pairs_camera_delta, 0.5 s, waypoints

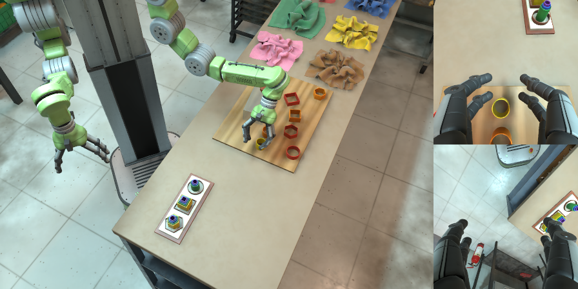R -419 49 1156, 6 66 75, 97 -20 10, 126, tips 18 -74 147, 18 74 147, -18 74 147, -18 -74 147. L 147 -11 1411, -26 88 41, -87 -40 30, 47, tips 18 32 147, 18 -31 146, -18 -31 146, -18 32 147. Base. Camera 1237, -2 -58 -82

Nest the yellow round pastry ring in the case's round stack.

R: position x=+0 y=+0 z=+0 rotation rx=+0.0 ry=+0.0 rz=+0.0 index index_x=+0 index_y=+0 index_z=+0 middle middle_x=+0 middle_y=+0 middle_z=+0 | L: position x=+24 y=-9 z=+23 rotation rx=+0.3 ry=+0.1 rz=-0.2 grip=+1 thumb thumb_x=+0 thumb_y=+0 thumb_z=+0 index index_x=+0 index_y=+0 index_z=+0 middle middle_x=+0 middle_y=+0 middle_z=+0 ring ring_x=+0 ring_y=+0 ring_z=+0 | base forward=+0 left=+0 turn_left=+0.0
